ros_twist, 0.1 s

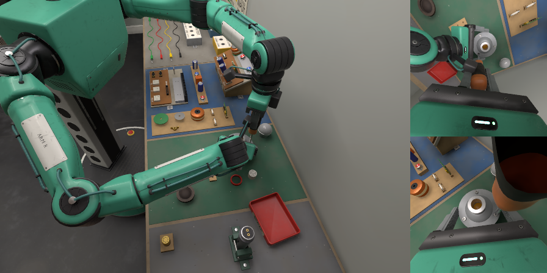R 673 -89 852, 1 70 -72, 100 -2 -1, 98. L 708 -107 1006, 0 1 -100, 12 99 1, 29. Base. Camera 709 -579 1497, -19 59 -78, 95 32 0

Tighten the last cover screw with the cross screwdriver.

right_twist: {linear: {x: 0.000, y: 0.000, z: 0.000}, angular: {x: 0.00, y: 0.00, z: 0.00}}
right_gripper: {position: 0.088}
left_twist: {linear: {x: 0.000, y: -0.001, z: 0.020}, angular: {x: 0.00, y: 0.00, z: 1.32}}
left_gripper: {position: 0.000}
cmd_vel: {linear: {x: 0.000, y: 0.000}, angular: {z: 0.00}}
